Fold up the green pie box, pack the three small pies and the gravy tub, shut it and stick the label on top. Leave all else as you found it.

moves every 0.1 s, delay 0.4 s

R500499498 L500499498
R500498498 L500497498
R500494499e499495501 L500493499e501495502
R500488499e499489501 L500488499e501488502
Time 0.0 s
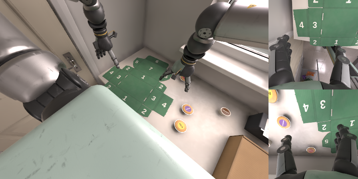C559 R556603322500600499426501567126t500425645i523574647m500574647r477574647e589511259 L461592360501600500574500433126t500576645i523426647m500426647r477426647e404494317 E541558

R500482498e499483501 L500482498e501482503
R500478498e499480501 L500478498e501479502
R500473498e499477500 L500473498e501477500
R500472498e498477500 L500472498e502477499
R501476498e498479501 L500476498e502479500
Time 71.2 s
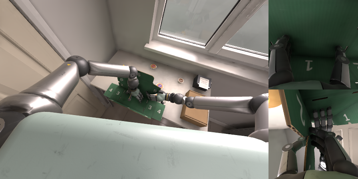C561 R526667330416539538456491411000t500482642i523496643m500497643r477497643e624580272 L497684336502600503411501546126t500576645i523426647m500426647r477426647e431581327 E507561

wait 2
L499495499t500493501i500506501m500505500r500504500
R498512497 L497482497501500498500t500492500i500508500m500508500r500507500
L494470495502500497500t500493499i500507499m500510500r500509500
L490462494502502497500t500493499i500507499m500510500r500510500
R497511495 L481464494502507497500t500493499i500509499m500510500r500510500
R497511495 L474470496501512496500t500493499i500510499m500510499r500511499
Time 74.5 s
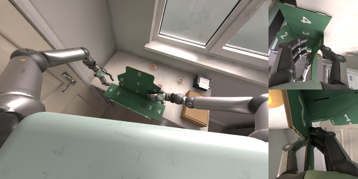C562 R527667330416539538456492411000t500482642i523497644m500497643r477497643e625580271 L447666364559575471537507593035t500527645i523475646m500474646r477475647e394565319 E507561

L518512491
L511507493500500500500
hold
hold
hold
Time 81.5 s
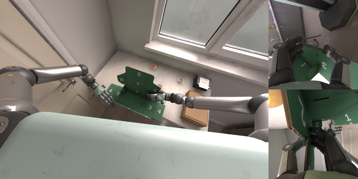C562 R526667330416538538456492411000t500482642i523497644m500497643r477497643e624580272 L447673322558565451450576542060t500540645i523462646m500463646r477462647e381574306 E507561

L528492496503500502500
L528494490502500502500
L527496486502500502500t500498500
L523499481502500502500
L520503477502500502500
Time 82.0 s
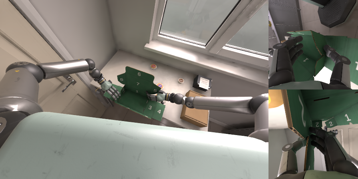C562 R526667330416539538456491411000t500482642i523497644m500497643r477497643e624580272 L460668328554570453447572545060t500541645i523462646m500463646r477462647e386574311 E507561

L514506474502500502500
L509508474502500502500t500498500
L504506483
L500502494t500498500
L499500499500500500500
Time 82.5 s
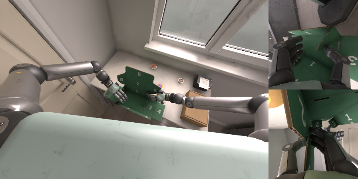C562 R526667330416538538456491411000t500482642i523497644m500497643r477497643e624580272 L474667320551574456444567548060t500540645i523462646m500463646r477462647e386576310 E507561

L499500500
hold
hold
L499485507498500498500
L497470511496499496500
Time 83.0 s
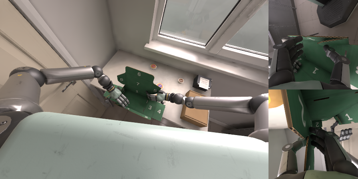C562 R526667330416538538456491411000t500482642i523497644m500497643r477497643e624580272 L476669313550576458442565549059t500539645i523462646m500463646r477462647e385578308 E507561

L490467504496494495500
L484474489496489494500t500501500
R498512495 L478488475496484494500
L476502469497483495500
L482517479498488496500
L490525494498495496500
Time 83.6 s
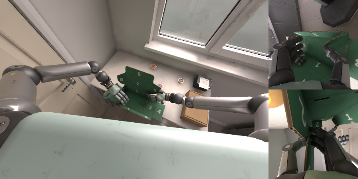C562 R526667330416538538456491411000t500482642i523497644m500497643r477497643e624580271 L474659315554572457444569545059t500539645i523462646m500463646r477462647e381574306 E507561

L498521508
L503513517499500499500e510506513
L506506521
L503502520500498500500
L486500513500489500500
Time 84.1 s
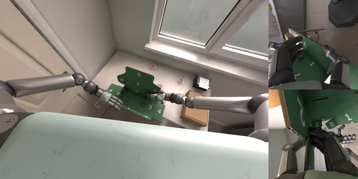C561 R527667331416539538456492411000t500482642i523496644m500497643r477497643e625580273 L466662306569565467442576528059t500539645i523462646m500463646r477462647e368573291 E507561

L468500506500480500500
L459501500500476500500
R498511495 L459503501501474500500
L463507507501473500500
L469512513500474499500
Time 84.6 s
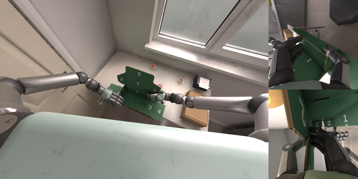C562 R526667330416538538456491411000t500482642i523497644m500497643r477497643e624580271 L465666315571564471441577523059t500539645i523462646m500463646r477462647e369575292 E507561

R499512496 L475517518500474499500
L478520520500474500500
L478520520500474500500
L480519519500476500500
L488512512500485500500
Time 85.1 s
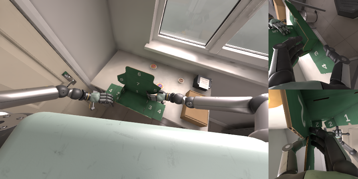C561 R527667331416539538456492411000t500482642i523497644m500497643r477497643e625580272 L445669320577564507437577494059t500539645i523462646m500463646r477462647e358566273 E507561

hold
hold
hold
L500500500
L500502501
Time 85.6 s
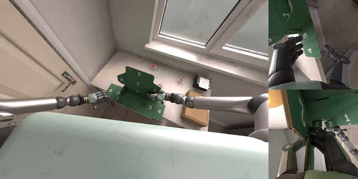C562 R527667331416539538456492411000t500482642i523497644m500497643r477497643e625580272 L435678330568563537445577469059t500539645i523462646m500463646r477462647e358569270 E507561

L503510506
L506518513
L509515519e510516516
L511506523
L511501524500500501500
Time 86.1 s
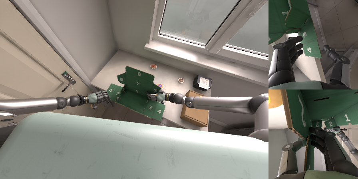C562 R527667331416539538456492411000t500482642i523497644m500497643r477497643e625580272 L435679331568563537445577469059t500539645i523462647m500463646r477462647e358569270 E507561

L511499522
L509493519
L507486514500501500500
L506479508501505499500
L507474504501510498500
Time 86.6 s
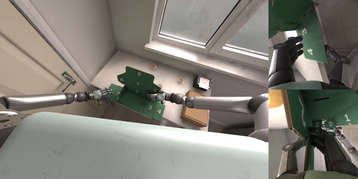C562 R527667330416538538456491411000t500482642i523497644m500497643r477497643e625580272 L440684341567564537444577469059t500539645i523462646m500463646r477462647e362577277 E507561

L510474502501515496500
L512477502502519495500
L514478502502522493500
L515480500501523492500
L516482499501522492500t500498500
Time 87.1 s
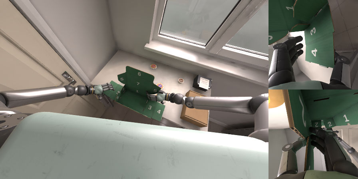C562 R527667331416538538456492411000t500482642i523497644m500497643r477497643e625580272 L445674346572562531443579475060t500540645i523462646m500463646r477462647e363575280 E507561

L515484498500521491500
L515486497499521490500
L515487496499521490500t500497500
L515488496498520489500
L515490496497519488500
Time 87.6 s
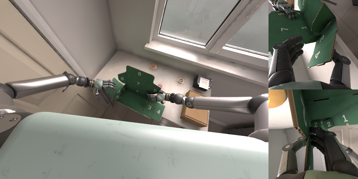C562 R527667330416538538456492411000t500482642i523497644m500497643r477497643e625580272 L452664346586551502449586499061t500541645i523462646m500463646r477462647e367574288 E507561

L517491494496518487500t500497499
L519491493495515486500
L521494492495509486500
L521496491495503488500t500495500
L515498492497501492500
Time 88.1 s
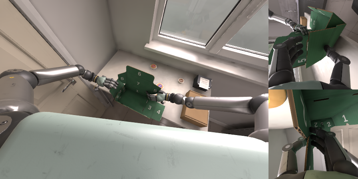C562 R527667330416538538456492411000t500482642i523497644m500497643r477497643e625580272 L460657343589533468469594510060t500541645i523462646m500463646r477462647e380577304 E507561

Lt500495501
Lt500494501
hold
Lt500493501
hold
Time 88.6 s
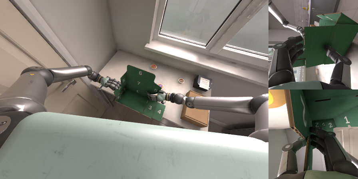C562 R528667330416539538455492411000t500482642i523497644m500497643r477496642e626580271 L466655339589515457486599505061t500542644i523462646m500463646r477462647e392581311 E507561

hold
L504499499502500500500
R497511494497499499500 L497500502504500504500t500494501
R499510498494499500500 L491501503504500506500
R501508503492500502500 L487502503504500507500
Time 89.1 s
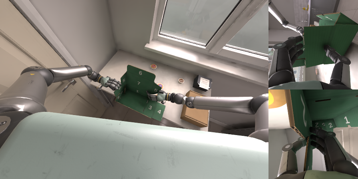C562 R528667330416539538455492411000t500482642i523497644m500497643r477496642e625579271 L466655339589516457485599505060t500540645i523462647m500463646r477462647e392581311 E507561

R501508504491500502500 L486503504504500508500
R501508502490500503500 L488505503504501508500t500498499
R501508502490499503500 L493503502503501505500t500500499
R501508502491499503500 L497501500501500502500t500501499
R500508501491500503500 Lt500502499
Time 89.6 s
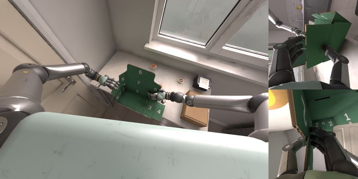C562 R527667332415539536456485412000t500482642i523497644m500497643r477496643e624579272 L461656341586528458474596512056t500536646i523462646m500463646r477462647e388577311 E507561

R500508500491500503500
Lt500503500
hold
R498507496 Lt500503500
Ri500485492m500490495r500492496
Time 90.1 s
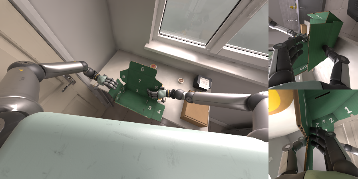C562 R529668335412538530458469415000t500482642i523498644m500497643r477496643e623580273 L458657342584535459468594515056t500537645i523462646m500463646r477462647e387573311 E507561

Lt500502500
hold
L501500499
L502499498
Lt500500501
hold
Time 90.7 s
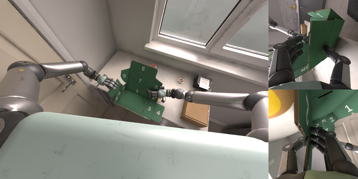C562 R529668335412538528458466416000t500482642i523499645m500497643r477495642e622580274 L458657342584535459468594515060t500540645i523462647m500463646r477462647e387573311 E507561

L500500499
hold
L500499499500501499500
L500498499499501497500t500499500
R499504496501500499500r500493497 L502496498498501495500
R498504495502500498500 L505496496497501494500
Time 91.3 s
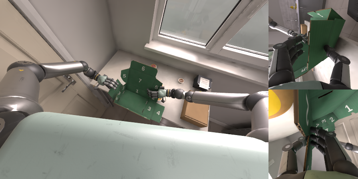C562 R529668335412538528458466416000t500482642i523499645m500497643r477495643e622580274 L459657342584535459468594515060t500540645i523462647m500463646r477462647e387573311 E507561

R498504493504500497500 L508496494497500494500
R497503492507500496500 L509496494497500494500
R497503491508500495500 L508496494497500494500t500498499
R497503491509500495500 L506498496498500495500
R497503491509500495500 L505499497498500496500
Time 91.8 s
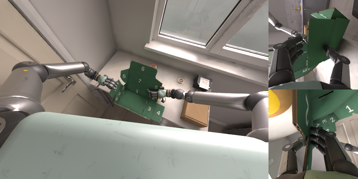C562 R529668334413538529458469415000t500482642i523499645m500497643r477495643e623580273 L460656340586528456475596512060t500541645i523462646m500463646r477462647e389575312 E507561

R497503490508500496500 L505499497499500497500
R497504490506500497500 L505499497499500497500
R497504491 L505500497
R497505492 L505500497499500498500
R497505492e497501504 L504500497499500497500
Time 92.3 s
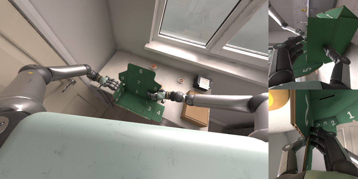C562 R527668331416540536456486411000t500482642i523499645m500497643r477495643e624579272 L464655339588518455484598508059t500540645i523462646m500463646r477462647e391579311 E507561

R498505492499499499500 L504499497
L504499497
R498506494 Lt500500501
hold
L503499498
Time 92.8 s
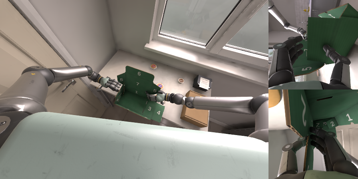C562 R526667329416540538455490411000t500482642i523497644m500497643r477496643e625579271 L465655338588514455488599506059t500539644i523462646m500463646r477462647e392581311 E507561

hold
hold
hold
Lt500501500
hold
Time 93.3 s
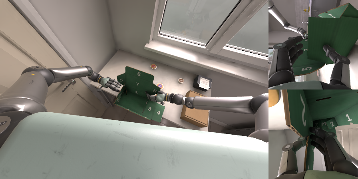C562 R526667329416540537456491411000t500482642i523497644m500497643r477496643e625579271 L466655338588514455487599506059t500539645i523462647m500463646r477462647e392581311 E507561

Ri500487493m500492496r500492495
Lt500501501
hold
hold
hold
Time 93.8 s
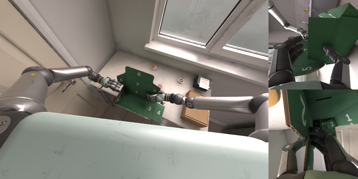C562 R526667329416540537456491411000t500482642i523497644m500497643r477496643e625579271 L466655338588514455487599506059t500539645i523462646m500463646r477462647e392581311 E507561

hold
Lt500502500
hold
hold
L501499499500498500500
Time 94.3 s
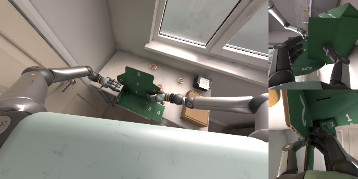C562 R526667329416540537456491411000t500482642i523497644m500497643r477496643e625579271 L466655338588514455487599506059t500539645i523462646m500463646r477462647e392581311 E507561

R499507496 L498499500500497501500
R499508495 L495499500501498501500
L494500501501499501500
R499509495 L495500501501499502500
R499509494 L496500501501500502500
R498508492i500488494m500491495
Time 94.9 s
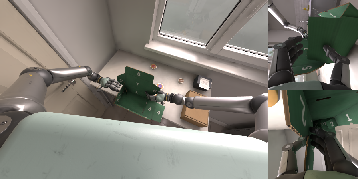C562 R526667329416540537456491411000t500482642i523497644m500497643r477496643e625579271 L465654338589515457486599506059t500540645i523462646m500463646r477462647e390581310 E507561

R498508492 Lt500499500
R498508492 L499499500
R498508492
hold
hold
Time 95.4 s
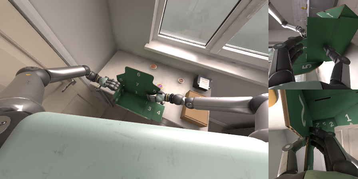C562 R525667328416540537456491411000t500482642i523497644m500497643r477496643e625579271 L463655339589518458484598508060t500541645i523462646m500463646r477462647e389580310 E507561

hold
R498509493 L501499496
L502499493499500499500
R498509492 L504500492499500498500
R498510493 L506500493499500497500
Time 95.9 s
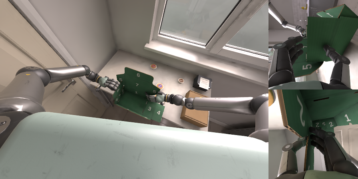C562 R525667328416540538456491411000t500482642i523496644m500497643r477496643e625579271 L463655339589518458484598508060t500540645i523462646m500463646r477462647e389580310 E507561

R498510493 L507500495499500497500
L507499496
L506499497499500498500
hold
R498510493
